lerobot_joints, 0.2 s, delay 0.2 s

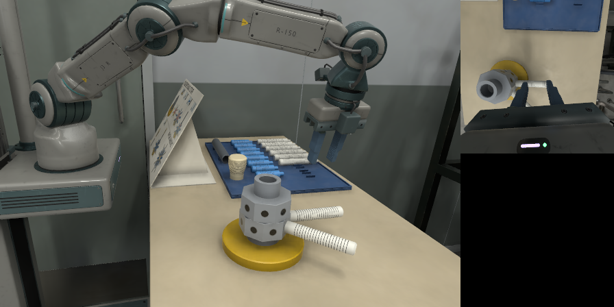R joints 48 56 36 51 -17 87 -118, 616 -318 184, -3 24 -97, 99 10 0, 37. Torso joints 554. Base. Camera 273 -850 391, 25 91 -33, 97 -25 4
{"j1.pos": 47.8, "j2.pos": 56.3, "j3.pos": 35.6, "j4.pos": 50.8, "j5.pos": -16.9, "j6.pos": 86.5, "j7.pos": -117.8, "grip.pos": 34, "t1.pos": 553.7, "forward.pos": 0.0, "left.pos": 0.0, "turn_left.pos": 0.0}

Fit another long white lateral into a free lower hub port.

{"j1.pos": 40.2, "j2.pos": 51.4, "j3.pos": 32.2, "j4.pos": 61.0, "j5.pos": -11.2, "j6.pos": 73.4, "j7.pos": -87.4, "grip.pos": 34, "t1.pos": 553.7, "forward.pos": 0.1, "left.pos": 0.0, "turn_left.pos": 0.0}
